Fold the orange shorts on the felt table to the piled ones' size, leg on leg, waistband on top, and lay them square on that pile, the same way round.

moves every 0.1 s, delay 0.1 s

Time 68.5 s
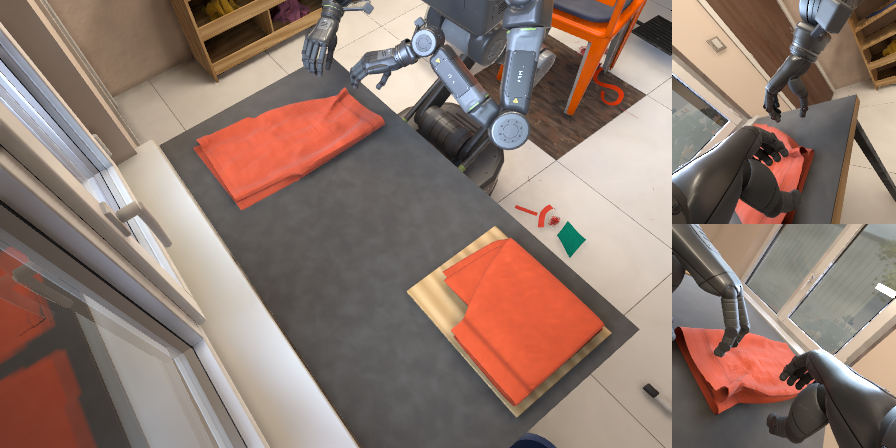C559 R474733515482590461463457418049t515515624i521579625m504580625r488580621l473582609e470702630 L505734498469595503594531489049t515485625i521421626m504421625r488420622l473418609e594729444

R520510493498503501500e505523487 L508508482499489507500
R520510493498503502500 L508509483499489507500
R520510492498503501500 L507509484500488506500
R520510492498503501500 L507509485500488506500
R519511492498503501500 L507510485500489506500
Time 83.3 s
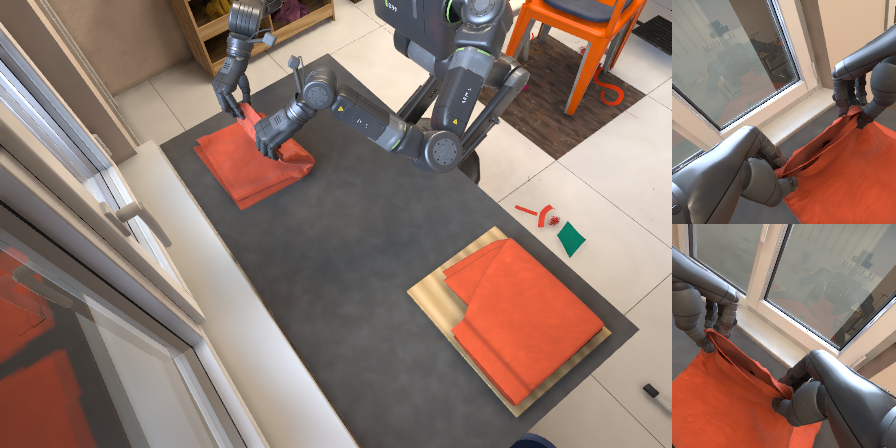C559 R422713457509597476437487424003t516536625i523555627m503553626r487547622l473549609e430700561 L443713428479597515590513542002t517469625i521452625m505451625r488452621l472451609e542710416

hold
hold
hold
hold
hold
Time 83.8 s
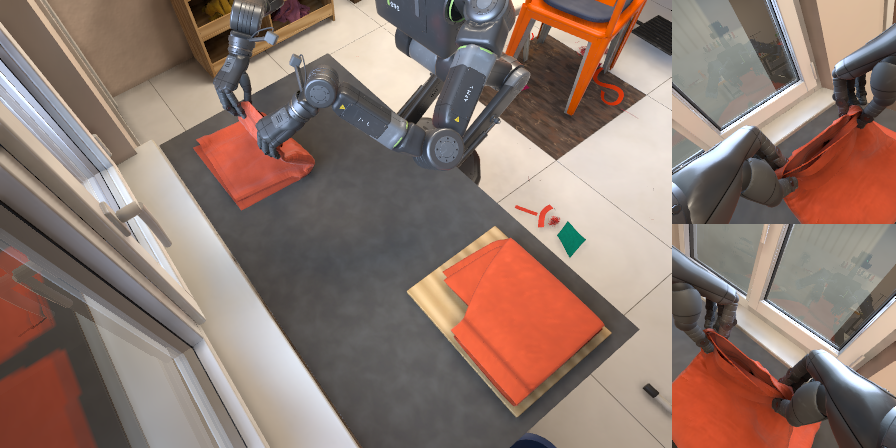C559 R422713457509597476437487424003t516536625i523555627m503553626r487547622l473549609e430700561 L443713428479597515590513542002t517469625i521452625m505451625r488452621l472451609e542710416

hold
hold
hold
R499500498 L498500499500500500500
R496502496 L496502497
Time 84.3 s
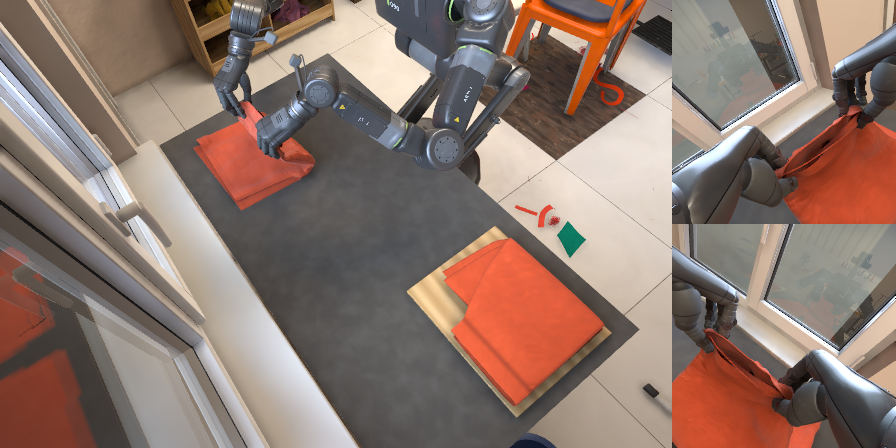C559 R423712457509597476437487424003t516536625i523555627m503553626r487547622l473549609e430700560 L443712429479597515590513542002t517469625i521452625m505451625r488452621l472451609e542710416

R493504494 L493504494
R491506492 L491506492
R489508490 L488508490
R487509490499499500500 L487509489
R487509489 L486509489
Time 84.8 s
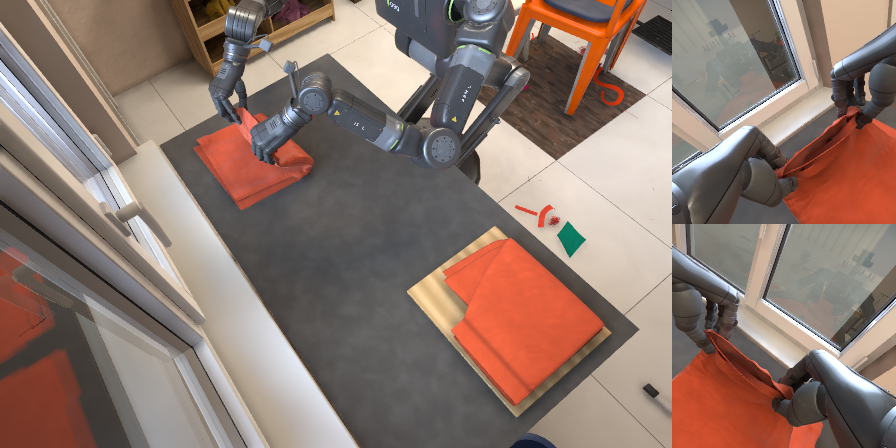C559 R418716453509597476437487424003t516536625i522554627m503553626r487547622l473549609e431701557 L439716425479597515590513542002t517469625i521452625m505451625r488452621l472451609e539710417

R487509489 L487509489
R487509489 L487509489500500501500
R487510489 L487510489
R488510489500500500500 L487510490
R488511489 L487511490500500499500
